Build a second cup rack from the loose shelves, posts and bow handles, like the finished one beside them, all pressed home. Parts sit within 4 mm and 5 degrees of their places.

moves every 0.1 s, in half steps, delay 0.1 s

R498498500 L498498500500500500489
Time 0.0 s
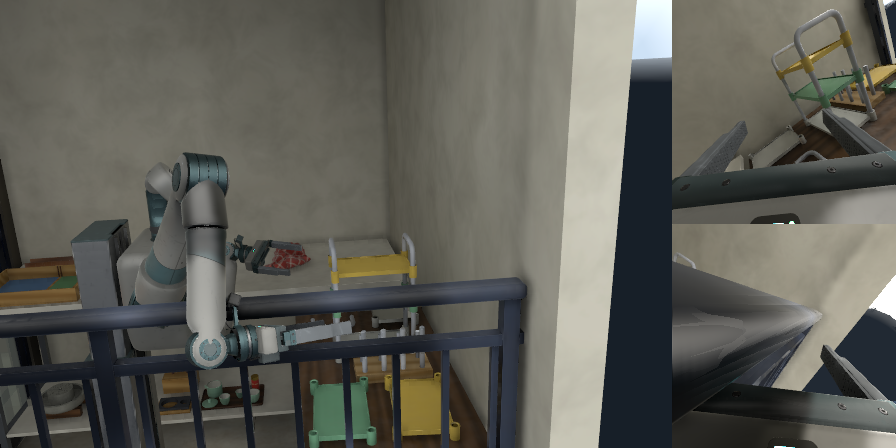C516 R494630528591507541541464416128e428552543 L455674762596507473472537411128e379741737

R499490488499498496500 L498498502500502502500
R502480471497496488500 L501496504499506506483
R497466437492496481500 L507490505497512513500
R490456404486496474500 L515480505496520521489e493460612
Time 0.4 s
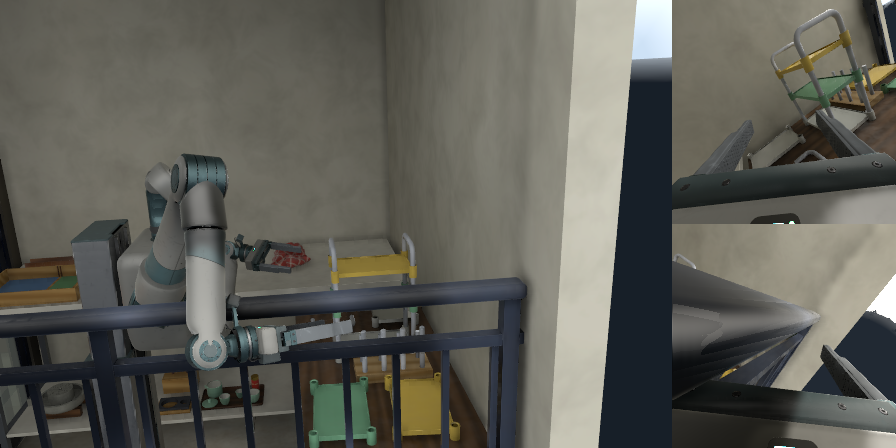C516 R494628525590504543541461417128e427553540 L456674762595510470469536412106e379740740

R473458383483502477500 L524468499496522529500e494440642
R457464376480508484500 L534460495495524536489e492422661
R443472385476516495500 L542454485496520538500e504408661
R433476396475522505485 L548454477494516540489
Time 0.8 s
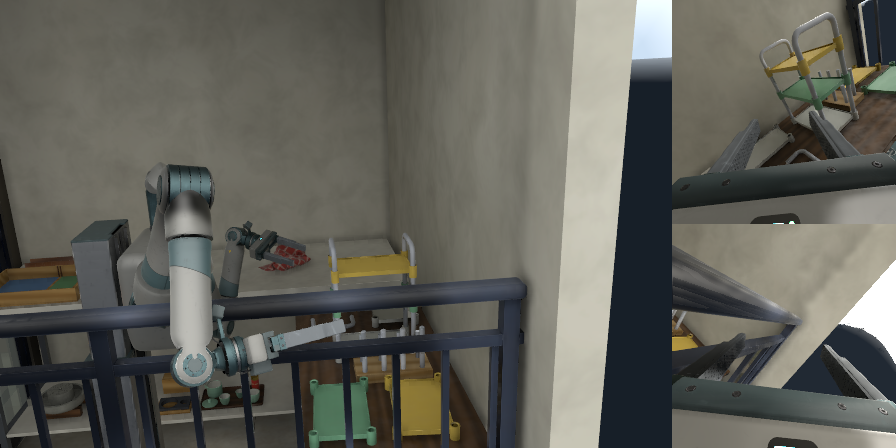C516 R489622506591499540535449421128e421556531 L461669761588525458453527416084e378729763

R425472408474530514500 L551452469496510540500
R421462417475534518485 L553452460496506540489
R419446427474538520500 L550454455496502540500
R421428437473540518485 L546456449496498540489
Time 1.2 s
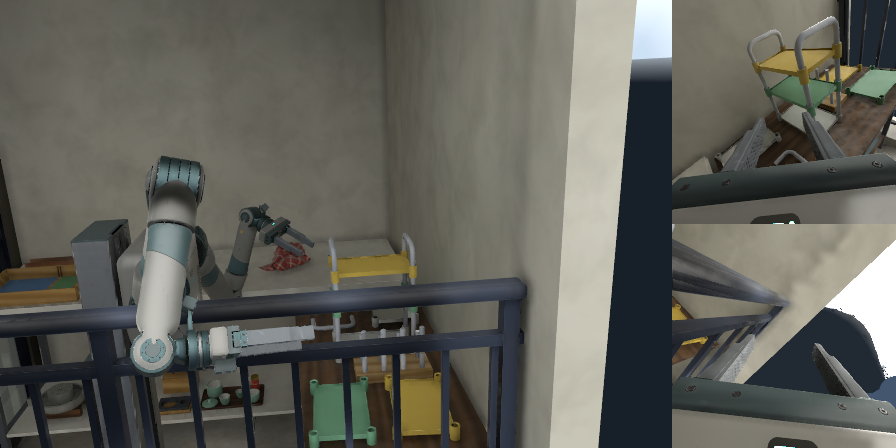C516 R477617493596512524527441424098e417550537 L469661756578542453444514418062e385712784

R425408446473542516500e510450612 L541460444498494539500
R432390457472542514485e526458623 L537466443498490537489
R439376464472542512500e530464631 L529472443498486537500
R447364471471542508485 L522476442497484535500
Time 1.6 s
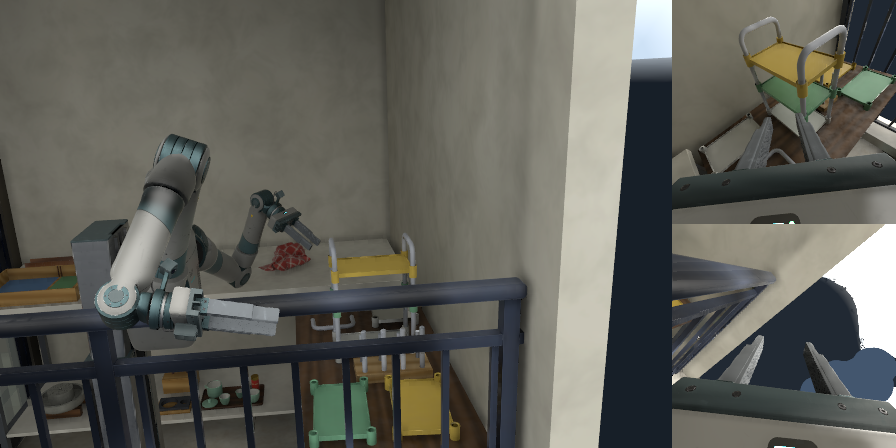C516 R466602485597522500516432429068e419543555 L475656747569558456446501416040e394691799

R453356473471542506500 L512480442497484535500
R459352472472542504487e538490621 L504484444497484535500
R469350470472542504500e556508611 L499488447497482533500
R483352467472542504500 L493490448497482533500e567412508
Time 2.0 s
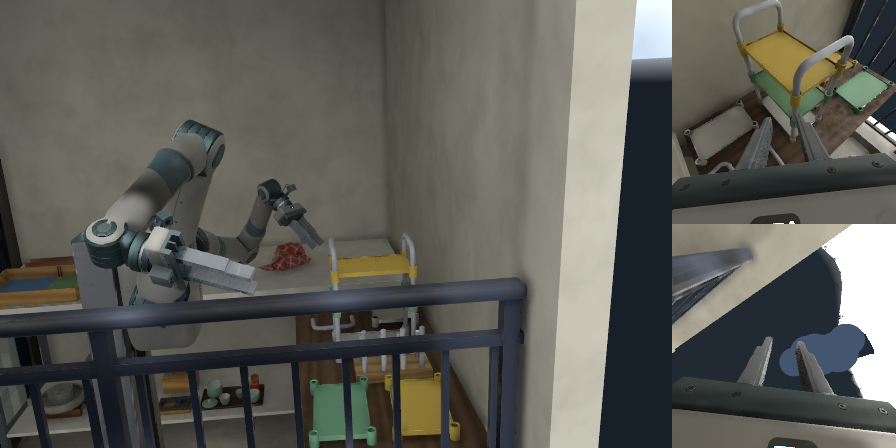C516 R460583481594524478505423436040e422540570 L477654740561569461454491412040e399675805

R498354462474544503500 L490492451497480531500e559418506
R509352457474544503500 L485492458498480531500e552416503
R521356453474546503500 L480494463498480527500e539424502
R532358450474546503500 L478494466497482525500e533434501
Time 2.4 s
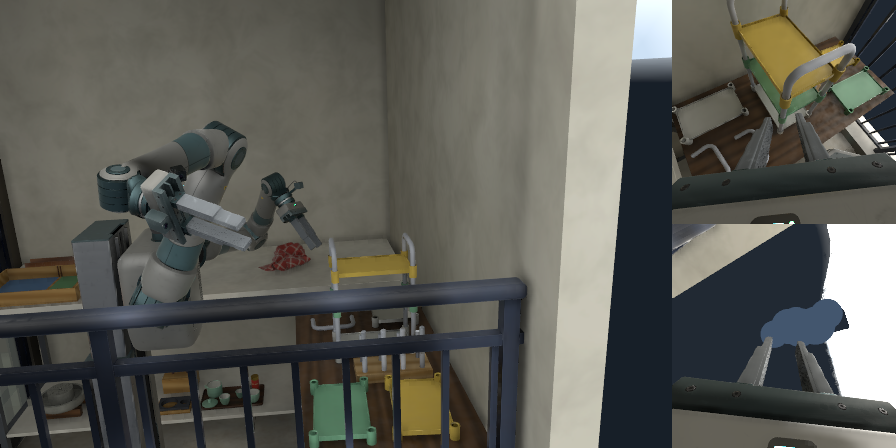C516 R460560476586522453494415448040e431543584 L476653733552579467466483408040e409661806

R547362451476546501500 L479498468495482524500e525444501
R557364453476546501500 L479500470492482522500e524458497
R563366460475548499500 L482502471492484520500e523472495
R562368466475548499500 L482502473489486517500e519490494
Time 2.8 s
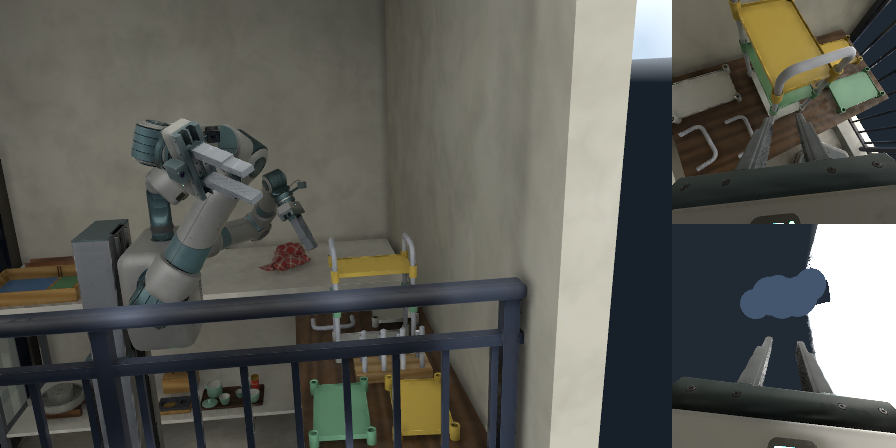C516 R467539468571517432485409462040e441549591 L473653728545584470478477405040e413652806

R553382479477542499500 L487502476488490513500
R538406488479534498500 L490504482490492508500
R521436493485522499500
hold
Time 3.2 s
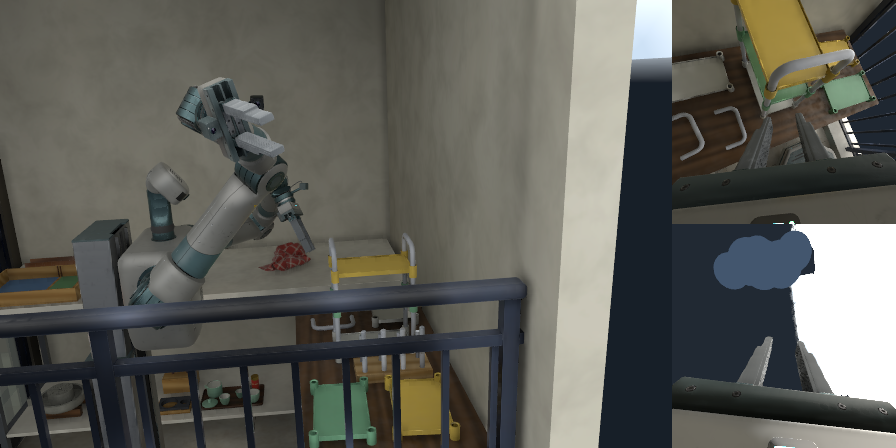C516 R476521465554508416478405477040e452557593 L471654725541585467486471405040e416650805

L497498495498500500500
hold
hold
hold
hold
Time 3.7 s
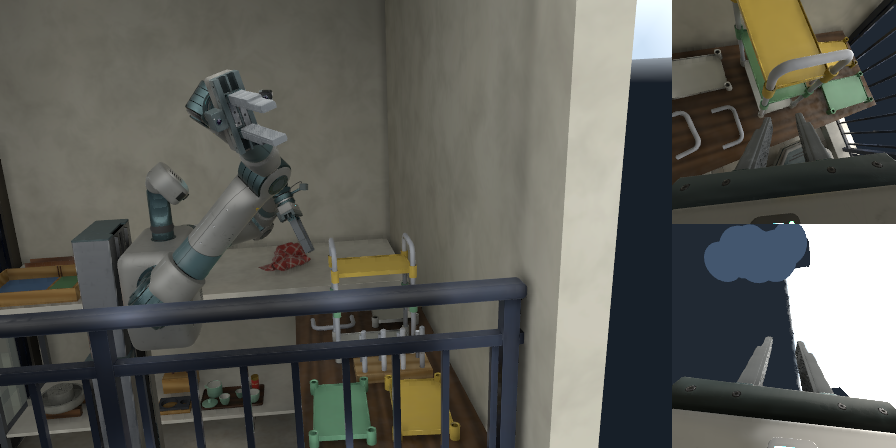C516 R477518465552506414477405480040e454559593 L471654724540585467486470406040e416651805

hold
hold
R493500495 L495496497
R492500493
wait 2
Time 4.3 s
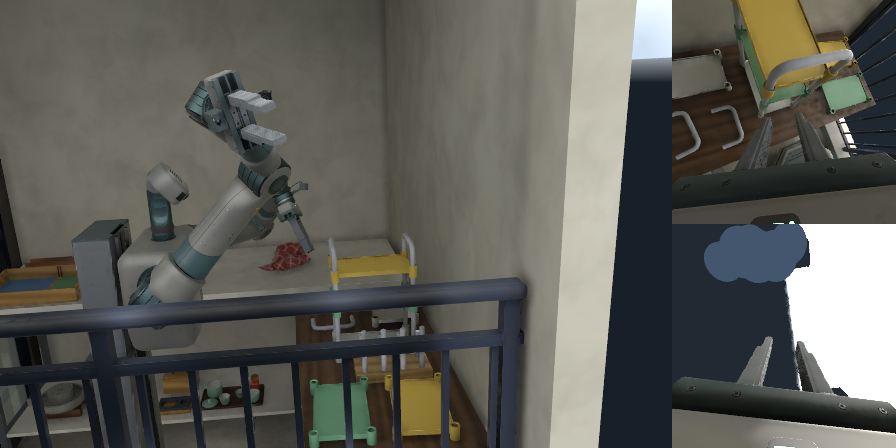C516 R476518465552506414477405480040e454559592 L471654724540585467486470406040e416650805

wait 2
R498498498 L498496498
R498490498e504496501 L498490498e500494500
R498480498e504486501 L498478498e500482500
R495466497e504470501 L498466498e500468500
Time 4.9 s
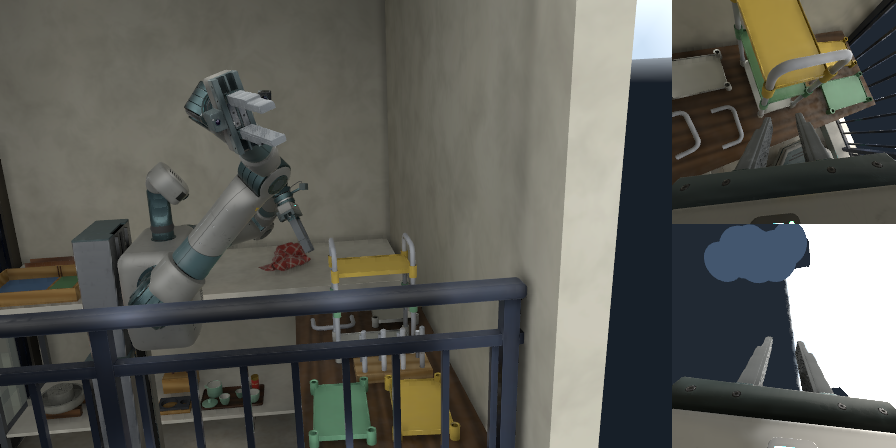C516 R476518465552506414477405480040e454558592 L471653724540585466486470406040e416649805

R495454497e504458501 L498452498e500456500
R495442497e502446500 L498440498e504446499
R495430497e500440498 L498428498e507438496
R497428497e500438498 L498426498e507436496
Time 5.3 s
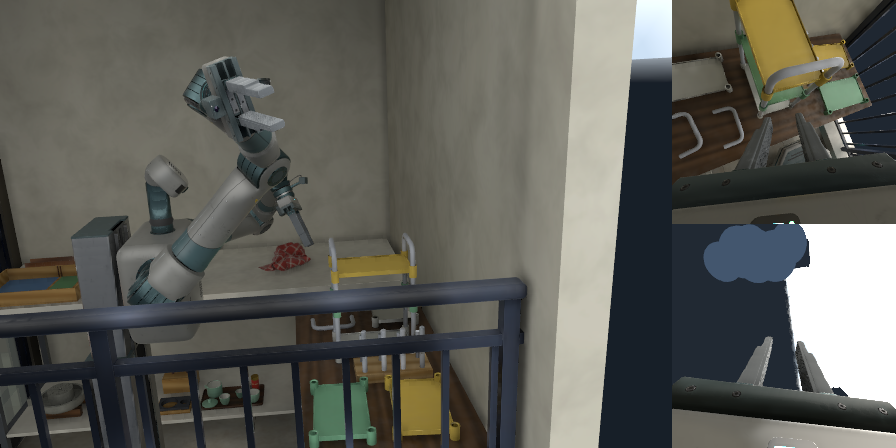C516 R476510465551506414477405480040e454550592 L471646724540585466486470406040e416641805

R497428497e500438498 L498426498e507436496
R497434497e502442500 L498432498e504438499
R498438498e502444502 L498436498e504440499
R498442498e504446501 L498440498e502444500
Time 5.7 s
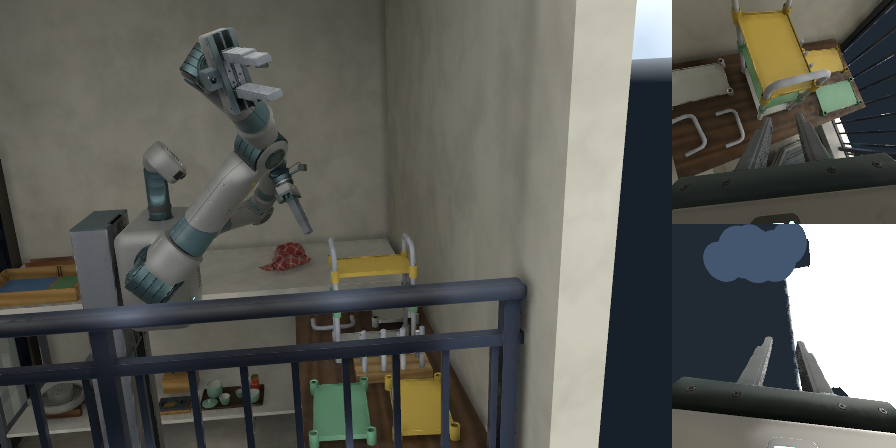C516 R476501464551506414478405480040e453542592 L471636724540585466486470406040e417634805

R498442498e505446503 L498440498e502444500
R498440498e504444501 L498440498e502444500
R498440498e502444502 L498438498e502442500
R495442497e502446502 L498442498e502444500
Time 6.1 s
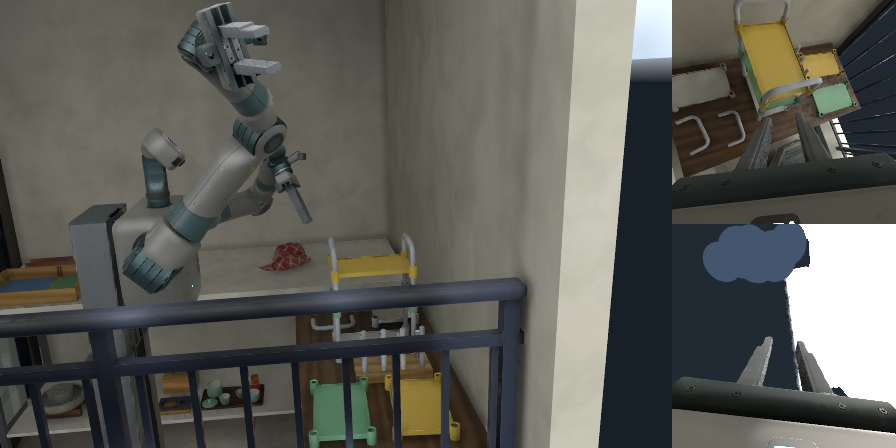C516 R476490465551506414477405480040e453531592 L471626724540585466486470406040e417622805

R495444497e502446502 L498442498e502446500
R495444497e504446501 L498442498e502446500
R497442497e504444501 L498440498e502444500
R498440498e504444501 L498438498e502442500
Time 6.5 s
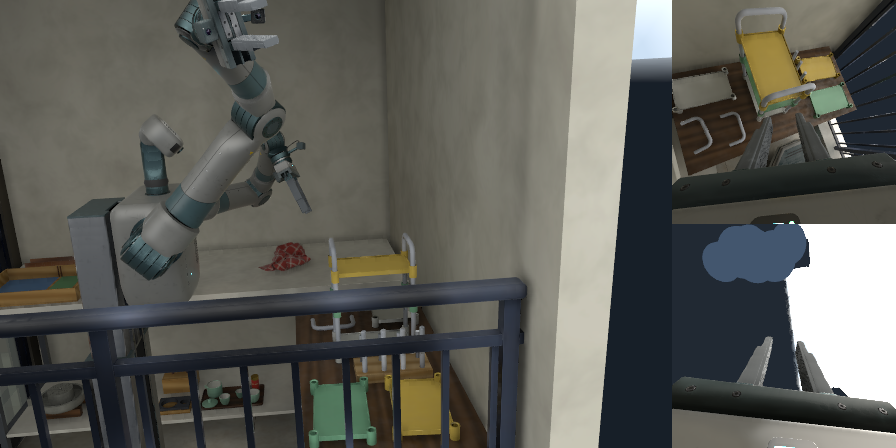C516 R476481465552506414477405480040e453522592 L471617724540585466486470406040e417613805

R497442497e505444503 L498440498e500444500
R497440497e504444501 L498438498e502442500
R497442497e505444503 L498440498e500442500
R496446499e505446505 L497446497e498444500
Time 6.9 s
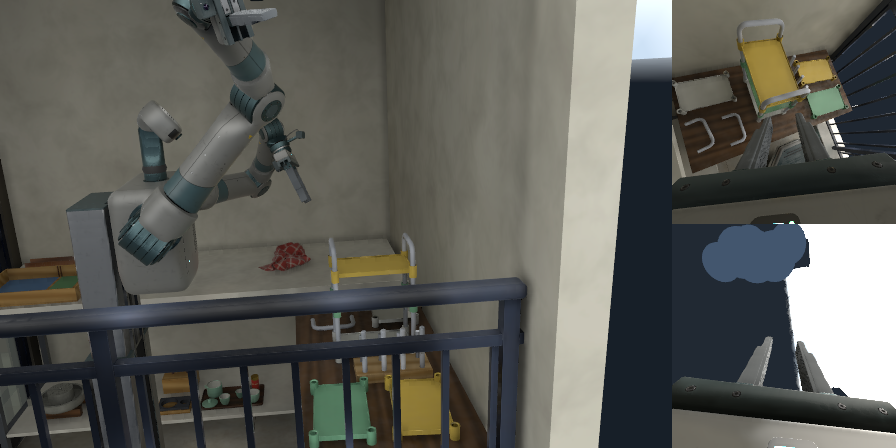C516 R476473465551506414477405480040e453515592 L471609724540585466486470406040e417606805

R495458497e508454507 L497456497e494454501
R496472499e508468507 L497470497e497470503
Re505486503 L498484498
hold
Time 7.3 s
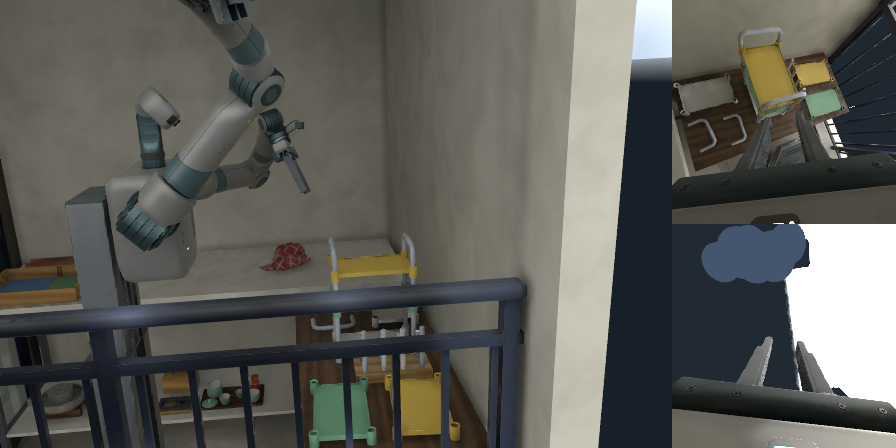C516 R476466465551506414477405480040e454506592 L471601724541585467486470406040e416598805

hold
hold
hold
hold
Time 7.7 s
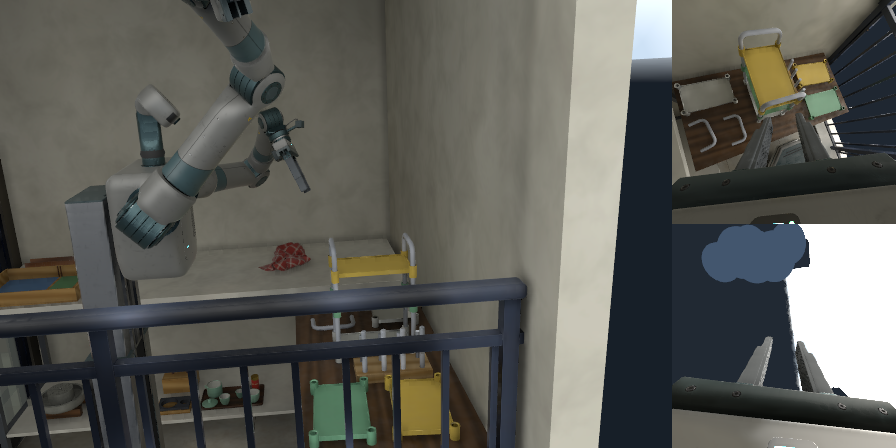C516 R476466465552506414477405480040e454506592 L471601724540585467486470406040e416598805

B500503494
B499508484
B498515470
B497520457
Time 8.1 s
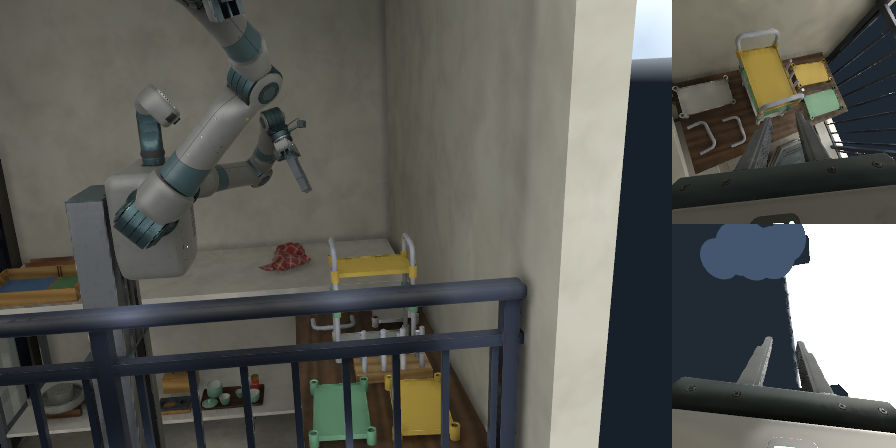C516 R468466462548506412477405481040e451506591 L474601722539585465482470406040e422598806

B497526446
B497531437
B497535429
B498537422
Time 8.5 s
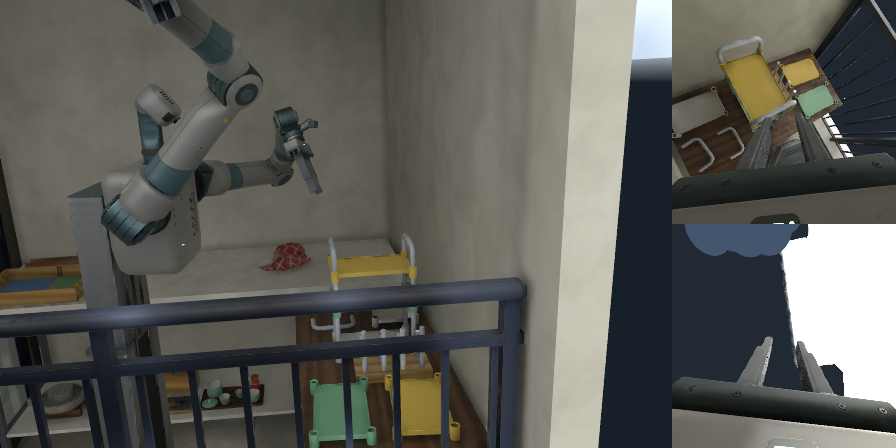C516 R432466458532506405474405485040e438506588 L483601713532585459466470411040e446598804

B498539419
B498539419
B497538420
B497536423
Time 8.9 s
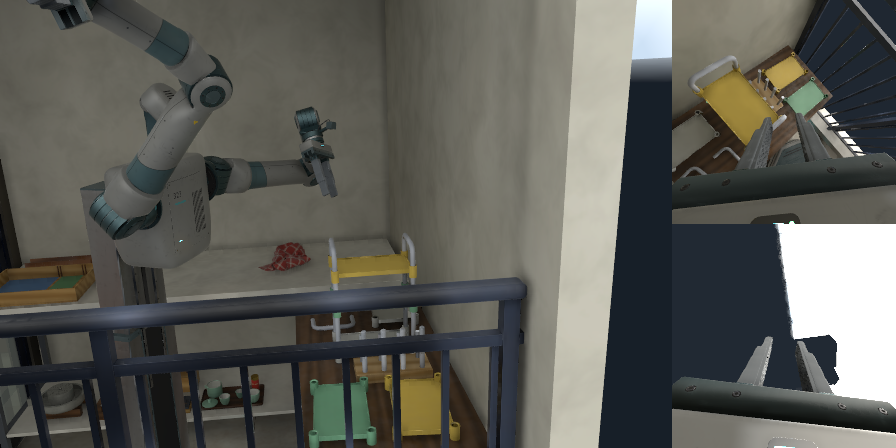C516 R387465463510506401471405491040e421506587 L494601699522585452447470421040e479598796

B497534429
B497530438
B497525448
R497500497 B498520459
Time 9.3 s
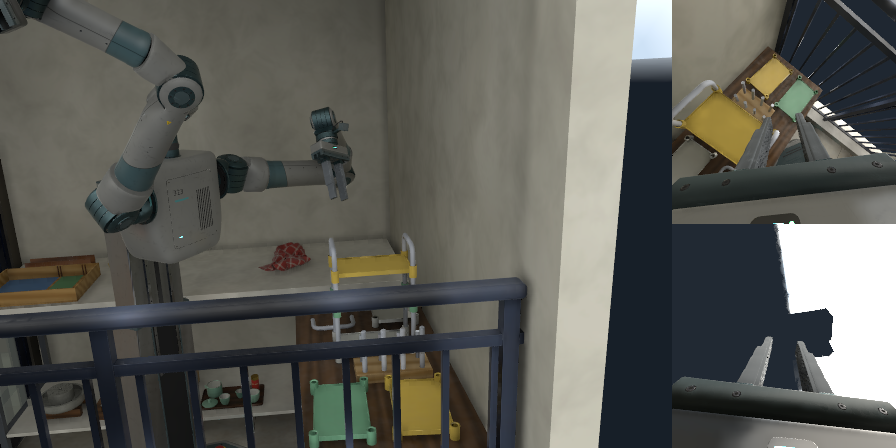C516 R351465474492506401470405497040e408506590 L499601687513585449433470432040e502598784

B499514471
B499507484
hold
hold
